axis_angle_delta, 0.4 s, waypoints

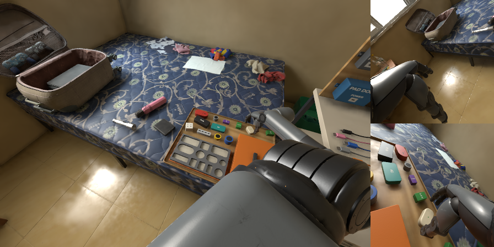R 291 -687 63, -1 1 -100, 90 -43 -1, 69, tips 17 4 124, 27 89 125, 6 89 125, -13 40 67. L 419 439 334, 0 0 -100, -100 0 0, 96, tips 17 13 122, 29 -106 123, 6 -107 125, -18 -107 121. Base. Head -38 50. Camera 111 -48 724, 51 -40 -76, -62 -79 0

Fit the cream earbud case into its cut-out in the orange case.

right position: -0.5 -0.6 -3.2; rotation: 0.01 0.01 -1.00 1.5; gripper: 6.2; thumb: 0.0 0.3 0.0; index: 0.0 -0.2 0.0; middle: 0.0 -0.3 0.0; ring: 0.0 0.0 -0.1
left position: 0.0 0.0 0.0
base: 0.0 0.0 0.0
head: 0.1 0.0
